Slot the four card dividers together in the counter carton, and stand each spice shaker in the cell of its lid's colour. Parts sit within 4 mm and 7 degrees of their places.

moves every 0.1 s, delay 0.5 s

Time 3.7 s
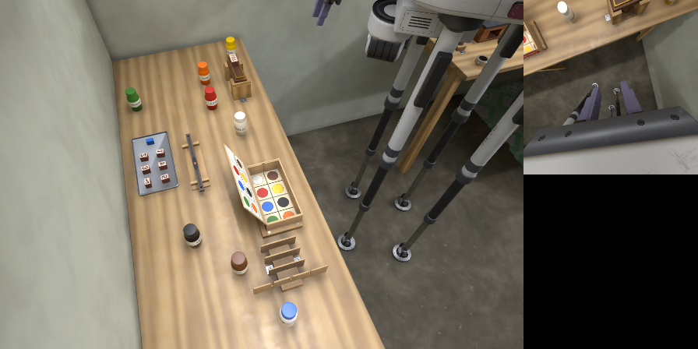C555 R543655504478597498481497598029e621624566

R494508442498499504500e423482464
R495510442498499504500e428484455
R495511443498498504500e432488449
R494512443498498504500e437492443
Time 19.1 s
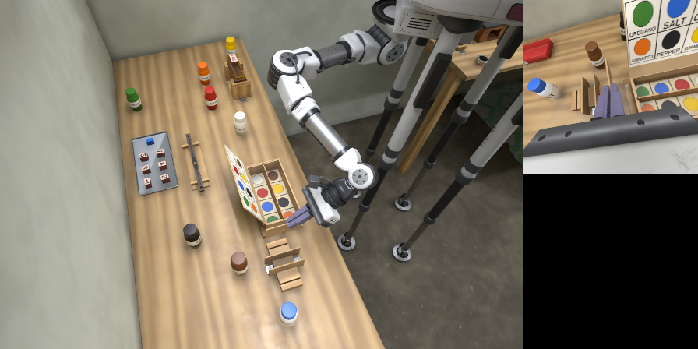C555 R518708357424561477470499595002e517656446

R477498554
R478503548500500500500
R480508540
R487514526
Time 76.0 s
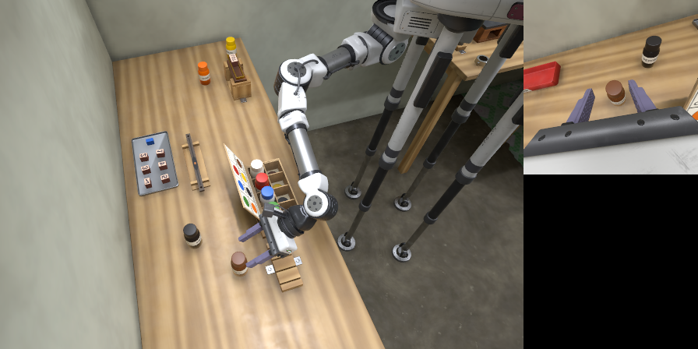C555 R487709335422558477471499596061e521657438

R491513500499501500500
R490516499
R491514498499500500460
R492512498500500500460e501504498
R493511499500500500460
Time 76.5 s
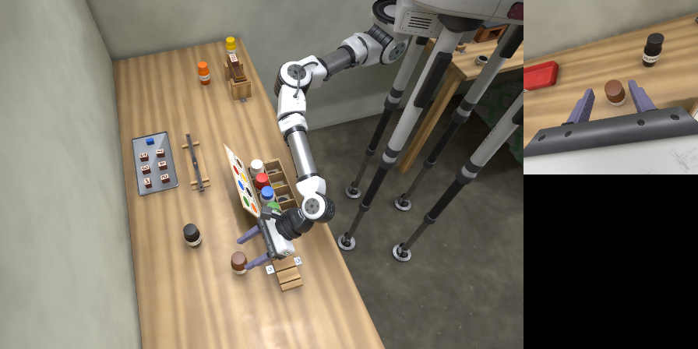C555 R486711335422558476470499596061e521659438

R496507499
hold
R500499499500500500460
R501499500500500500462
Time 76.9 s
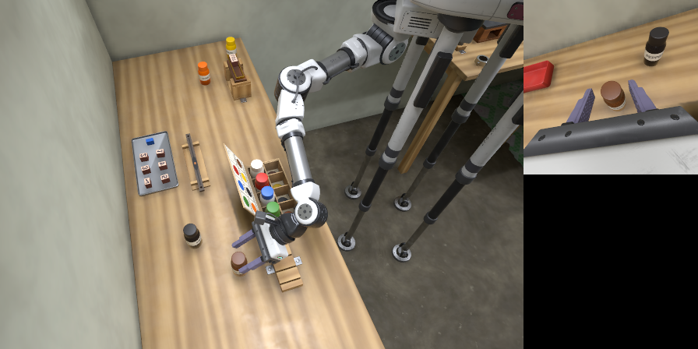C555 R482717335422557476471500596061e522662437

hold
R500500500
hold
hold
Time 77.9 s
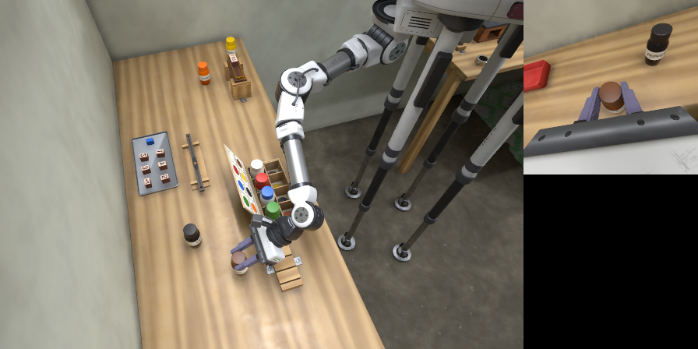C555 R481719334422557476471500596035e522663436

R522454517
R532465524e494473520
R539482531e493479521
R541496536e492486522
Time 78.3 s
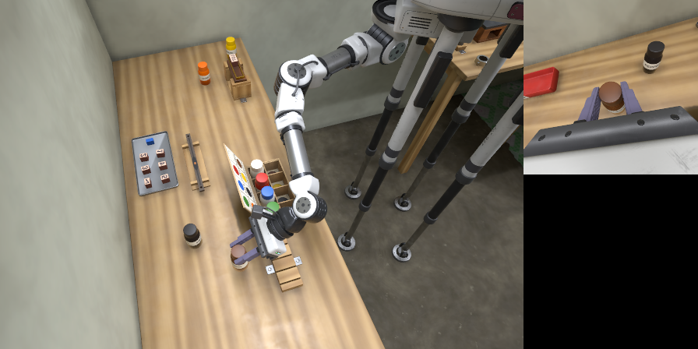C555 R481706335422557476471501596035e521656438

R540504542
R536505546
R530505550501500500500
R523506553
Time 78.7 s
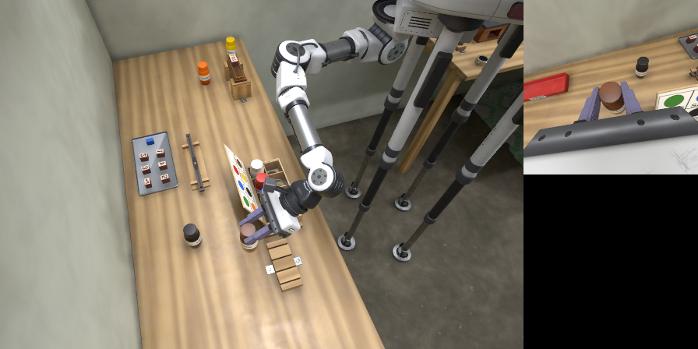C555 R490687341422558476471501596035e519645444

R514505556
R507505557500501500500
R499505558e492494549
R493505557e494494555
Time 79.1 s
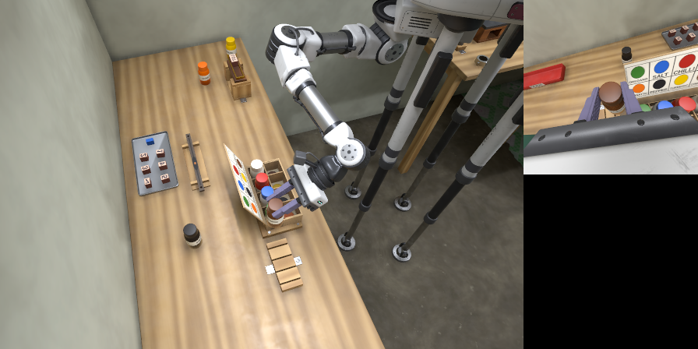C555 R506687358422557476471501596035e515640454

R487506556e497496559
R485509553
R486516544
R489522533
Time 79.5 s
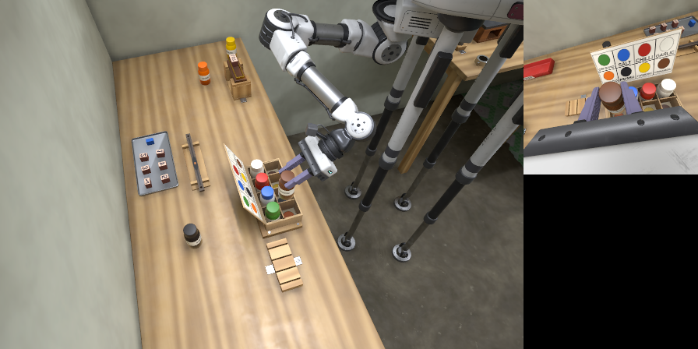C555 R513688380422557476471500596035e511638470

R493523519
R497520509
R500512502
hold
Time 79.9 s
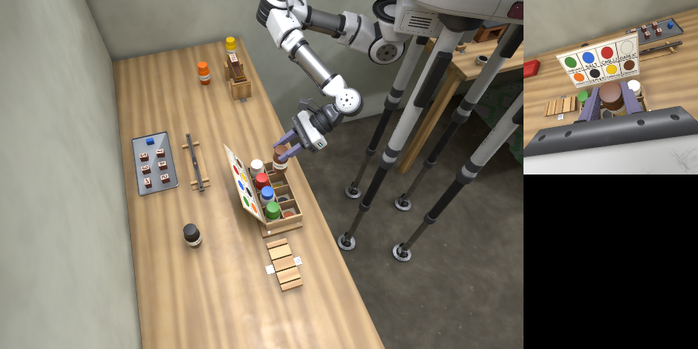C555 R509691403422557476471500596035e510637493

hold
hold
R499505500
R498511500501500500500
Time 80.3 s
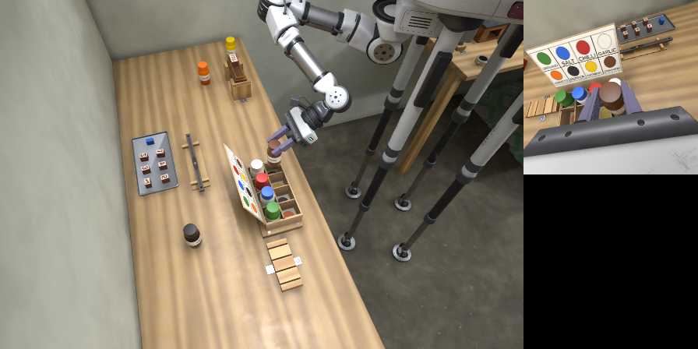C555 R505700413422557476471500596035e510641503

R498516500
R499518500e498507494
R500521500e498509492
R501522500
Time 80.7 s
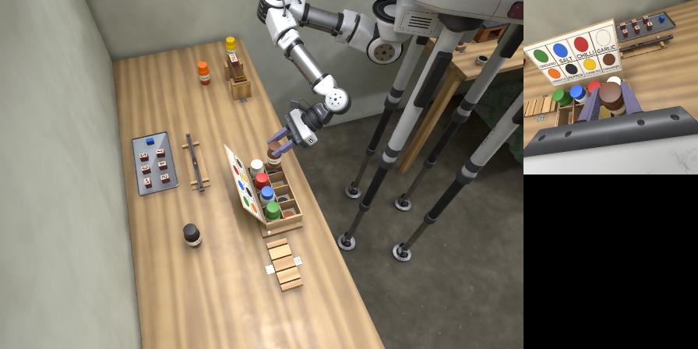C555 R506701413422558476471500596035e509641503

R500521500
R500518500
R500514500
R501510500500501500510
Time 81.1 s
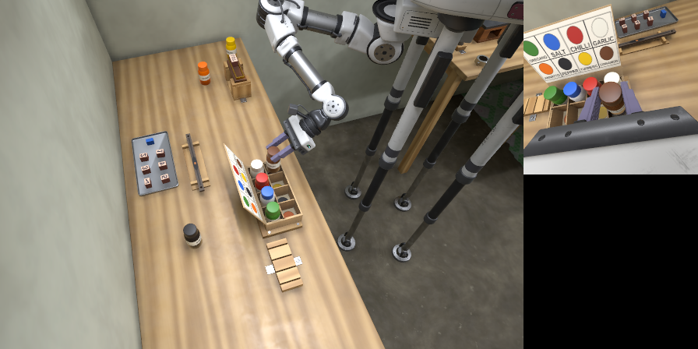C555 R505708413422558477471499596035e509644501

R500506500500501500507
hold
hold
hold
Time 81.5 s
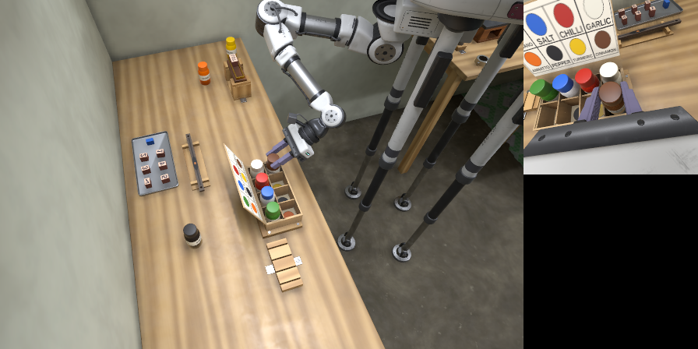C555 R505716413422558477471499596035e507649499

hold
hold
hold
R502492501
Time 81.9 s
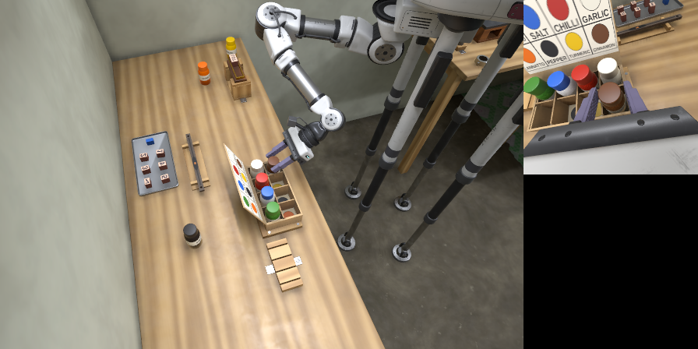C555 R505718413421557477472499596045e507651498

R504482502
R503475505500501500500e504483505
R498474510500503500519
R487479523500509500500
R478486536500515500500
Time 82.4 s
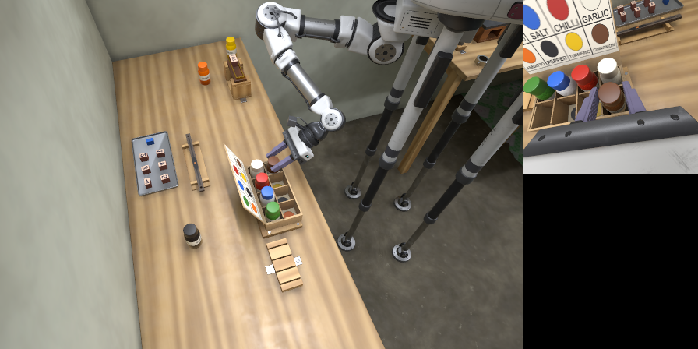C555 R505718413421558477472499596042e507651498

R473492544500519500500
R471495546501520500500
R471496546500520500500e510496526
R471497547500520500500
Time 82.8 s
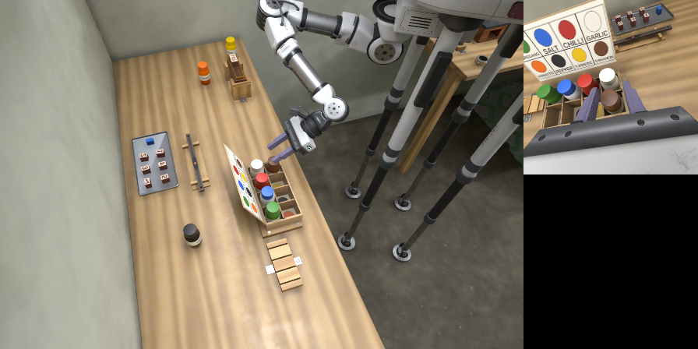C555 R506709415421558479474499596042e508646501

R472498547500520501500e511487521
R472498546500520500500e512480517
R473498546501520500500e511485516
R473497546501520500500e510495518
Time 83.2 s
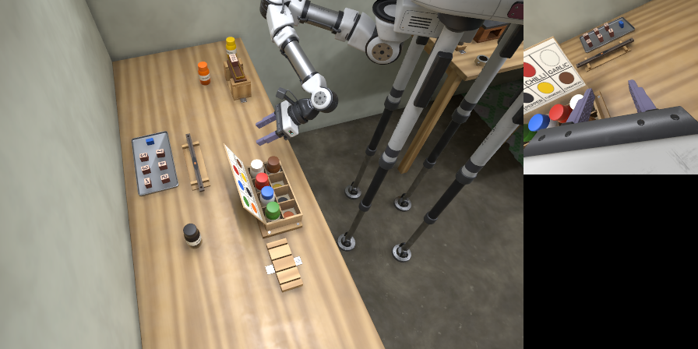C555 R494705434419558502501499600061e511644513

R473497546500520500500e509501517
R473497546500520500500e509501517
R474498546500520500500
R474497546500520500500
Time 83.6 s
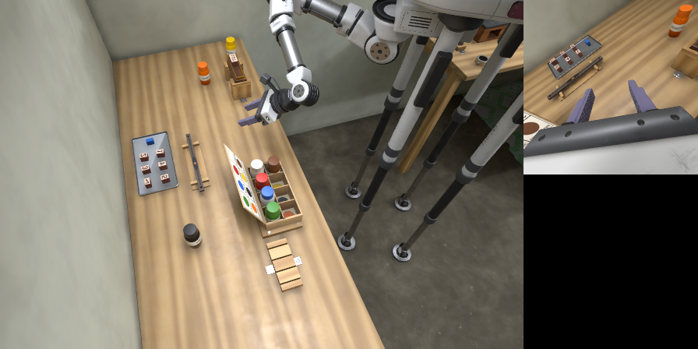C555 R482704454422558524530500596061e516639523

R474497545500520500500
R474497545500520500500
R474498544500520500500
R474498545500519500500
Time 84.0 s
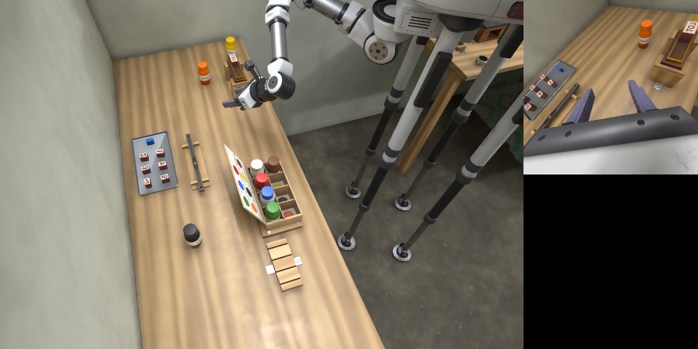C555 R471703473432558546556499583061e520638530

R475498545500519500500
R475499545500519501500e498502498
R475504543501519500500e495497491
R476508542501518500500e493501489
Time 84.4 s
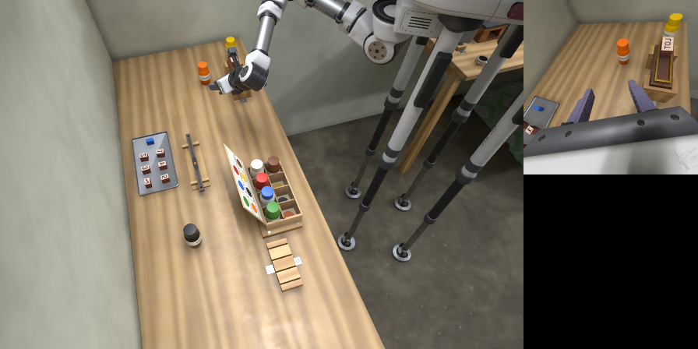C555 R460701492448558563577499564061e523639535

R480514537500515500500
R485520530500511500500
R491521520500506500500
R495518511
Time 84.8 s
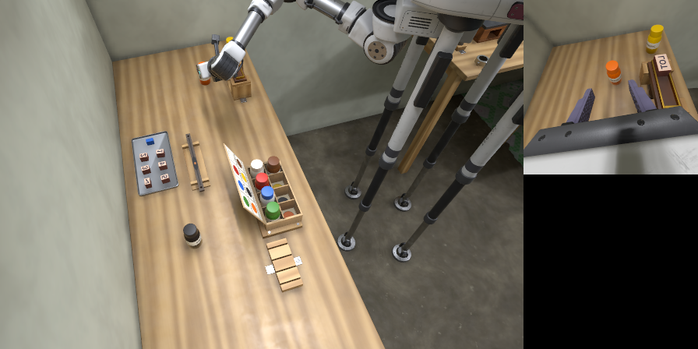C555 R450701511468558575592500540061e523641536

R498510505500500501500
hold
R500500500
hold
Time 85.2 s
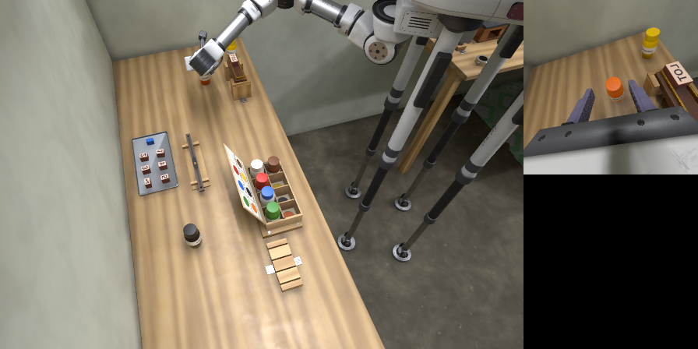C555 R443706525483557580598499521061e520644533

R500501501
R500505506
R500511511
R500513513
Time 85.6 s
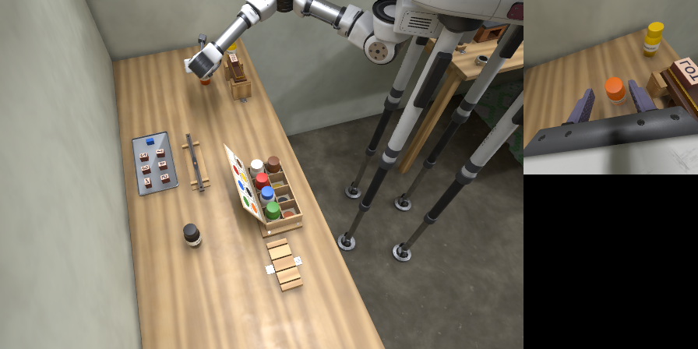C555 R442711528484557580598500520061e519648533

R500513512500501500460
R500512510500501500460
R499511507500500500460
R499507504
R500502501500500500460
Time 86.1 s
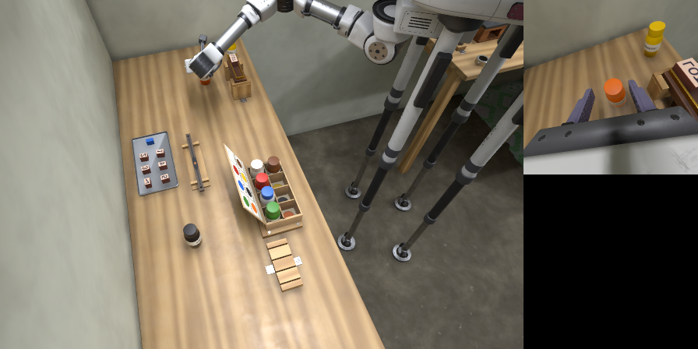C555 R442713530484557580598500520061e520649534

R500500500500500500463
hold
hold
hold
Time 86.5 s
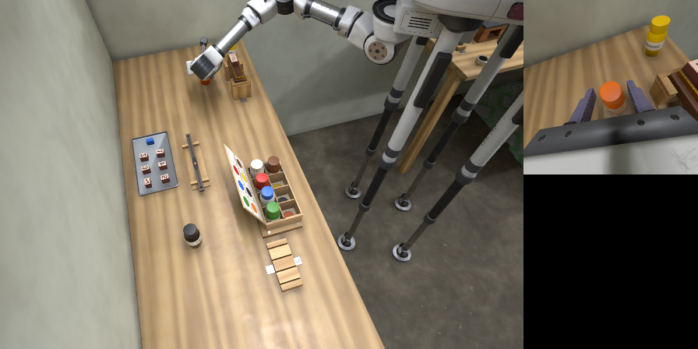C555 R442718534484557581598500519049e520651535

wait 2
R501491498
R503482494500498500500
R507474484500495500500
R513472474500492500500
R518475463500488500500
R521481456500486500500
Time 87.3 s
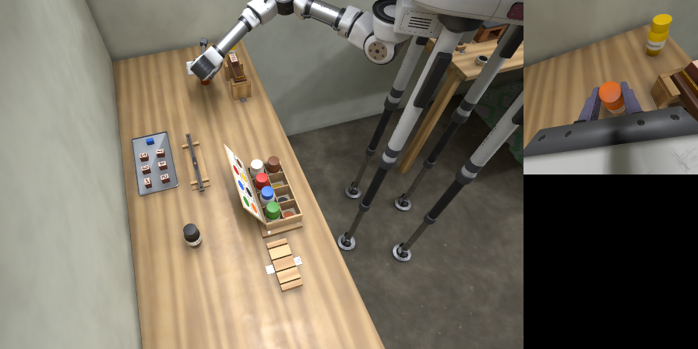C555 R441718535484557581598500519035e520652536

R522486451500485500500
R523490450500485500500
R524492449500485500500
R524492449500485500500
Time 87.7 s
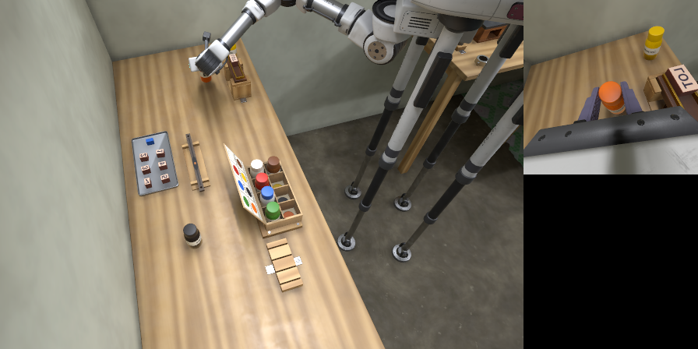C555 R444709528479557579597500526035e522645537

R523492449500485499500
R523493449500484499500
R523493449500484500500
R524493450500485500500
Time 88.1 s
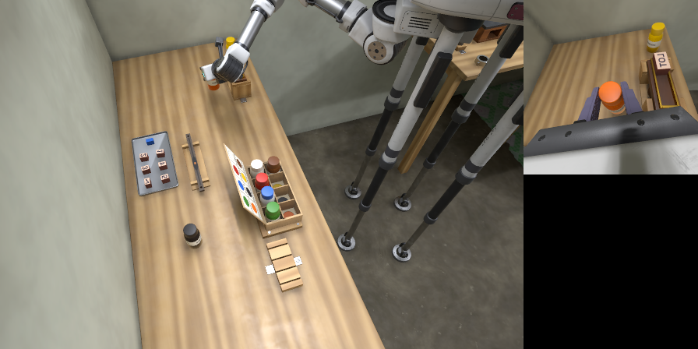C555 R454703507460557572588500548035e524638536

R524492449500485500500
R524492449500484500500e491492475
R524492449500484500500e491492473
R524492449500485500500
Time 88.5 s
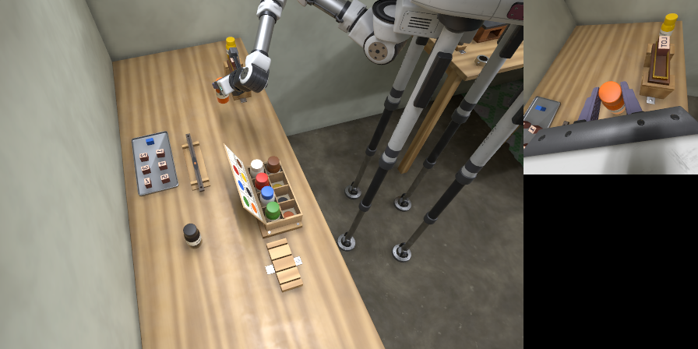C555 R464700485446557561575500567035e522635531

R524493448500485500500
R524493448500484500500
R524492448500484500500
R524492449500484500500
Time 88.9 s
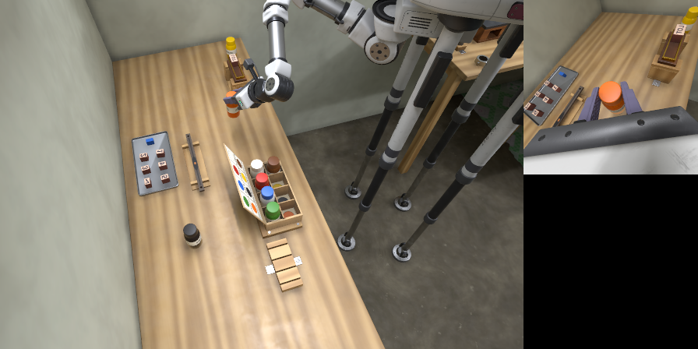C555 R474696464433557548558500582035e518632522

R525492448500484500500
R525493448499484500500
R525493448499485500500
R525492448500485500500
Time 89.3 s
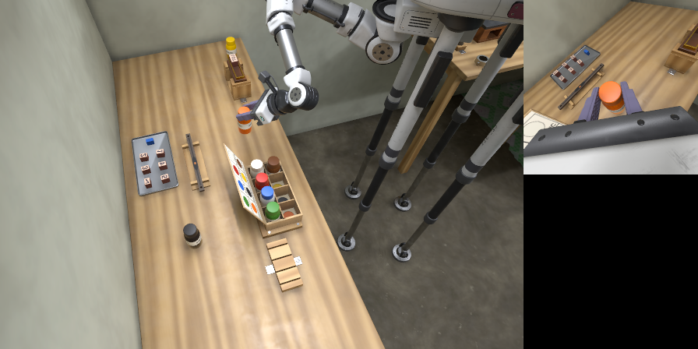C555 R484693442424557532538499592035e514630509

R526492448500484500500
R526493448500484500500
R526495448500484500500
R526498448500484500500
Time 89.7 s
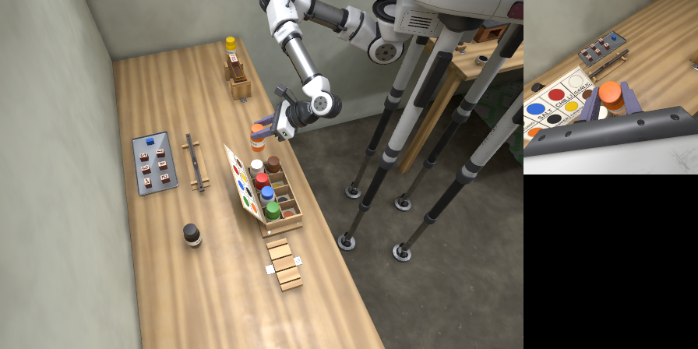C555 R495690420419557514517500599035e512630495

R524506453499485500500
R521514459499488500500
R515524470500491500500
R510529480500493499500e502513481
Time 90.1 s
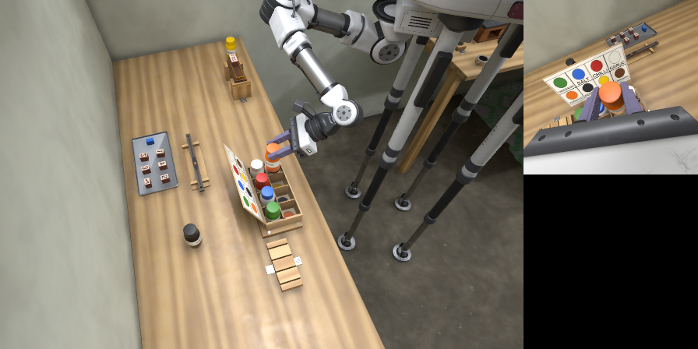C555 R505687398418557496494499600035e512629480

R505527490
R502520496
R501511499
R501504500
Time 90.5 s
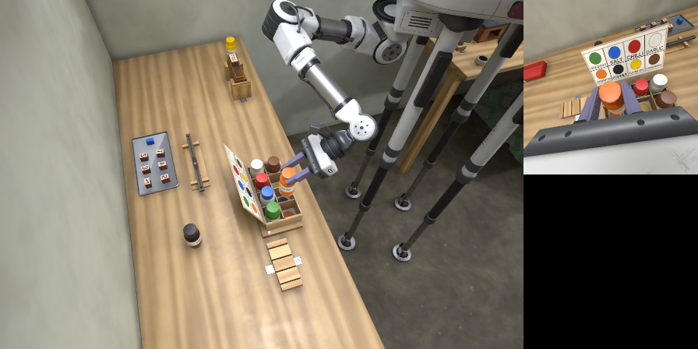C555 R515691379420557480475500597035e514632466

hold
hold
R499507500501500501500
R499515500
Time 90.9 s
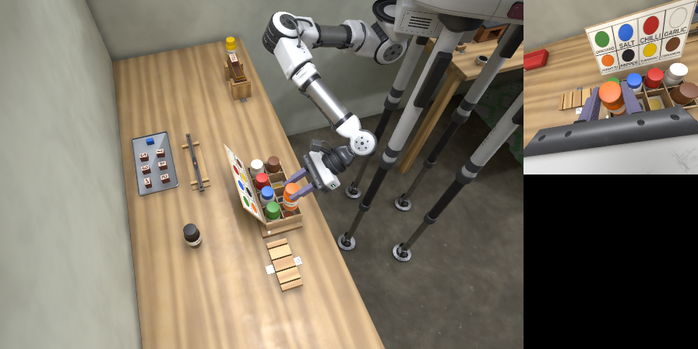C555 R517701375422558476471500596035e514637460

R500522500
R500524500
R501525500
R500523500
R500518500
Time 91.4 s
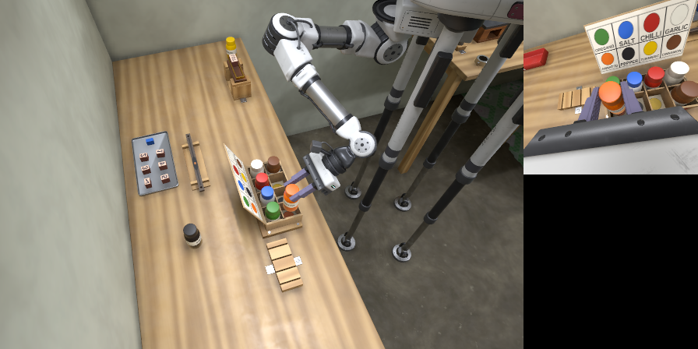C555 R517702375422557477471499596035e514638459

R500513500500500500510
R500508500500500500507
hold
hold
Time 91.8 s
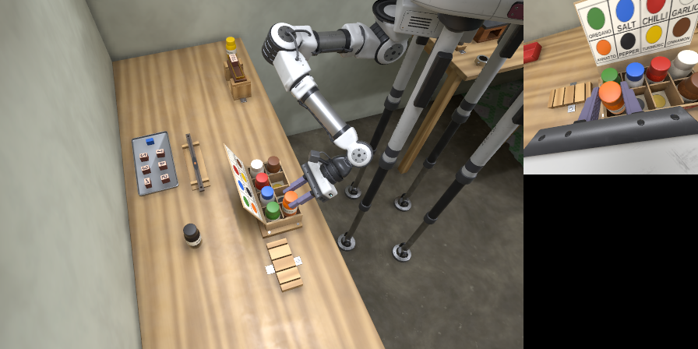C555 R517710375421557477471499596035e514644457

hold
hold
hold
hold
